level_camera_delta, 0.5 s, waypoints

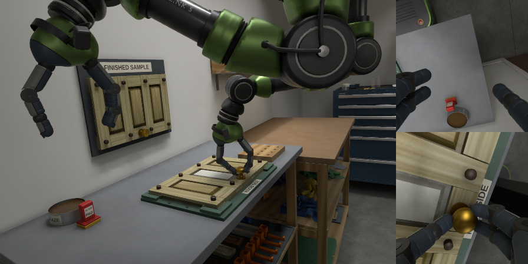R 99 270 761, 23 97 -4, 95 -24 -18, 20, tips 0 -18 144, 12 19 146, -12 20 146. L -191 48 413, 0 100 0, -81 0 -58, 74, tips 0 46 146, 12 -45 147, -12 -45 146. Base. Camera 320, -2 19 98, 100 9 0

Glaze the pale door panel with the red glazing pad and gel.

R504501502500638500485t500526487i500478491m500477491 L500500500500500500501t500500500i500500500m500500501 B500500500
